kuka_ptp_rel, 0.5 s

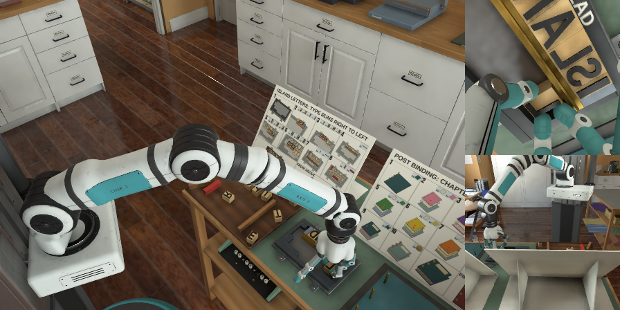R joints 16 64 65 1 51 50, 709 -185 38, 0 1 -100, 39 -92 -1, 23, tips 0 -20 147, 104 -34 137, 11 16 146, -11 15 147, -109 -36 133. Torso joints 727. Base. Camera 288 -684 1057, 21 70 -68, 94 -33 -5

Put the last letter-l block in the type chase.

GRIP(30.4)
SET_thumb({thumb_x 0.0, thumb_y -3.7, thumb_z 0.2})
SET_index({index_x -1.0, index_y -0.8, index_z -0.1})
SET_middle({middle_x 2.5, middle_y 1.9, middle_z 0.1})
SET_ring({ring_x -1.8, ring_y 3.9, ring_z 0.2})
